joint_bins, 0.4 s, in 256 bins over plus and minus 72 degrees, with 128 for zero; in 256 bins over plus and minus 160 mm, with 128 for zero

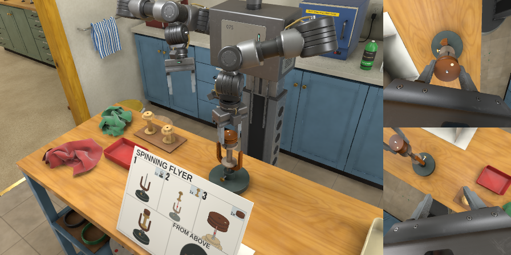R joints 112 22 -89 123 -73 0 -28, 478 -54 1159, 31 29 -91, 69 -72 0, 76. L joints 115 24 -116 102 -70 19 52, 532 199 1076, 0 0 -100, -92 40 0, 54. Torso joints 799. Camera 1250 666 1736, -61 -54 -58, -63 77 -6

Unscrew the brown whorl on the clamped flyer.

128 128 128 128 128 128 128 176 127 129 130 128 126 128 219 102 128
